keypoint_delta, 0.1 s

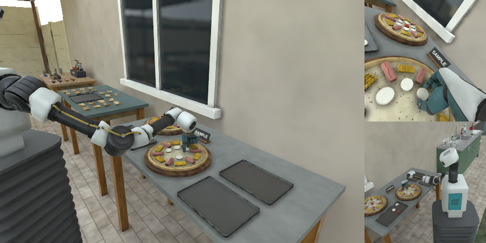R 22 545 1025, -12 99 5, 36 0 93, 19, tips 15 22 124, 15 68 126, 7 44 69, -10 41 61, -22 40 55. Base. Camera 585, 0 36 93, 100 0 0

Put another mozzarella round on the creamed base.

R499500500506500514495500487t500505499i501495499m500500500r500500500l500500500 B500500500
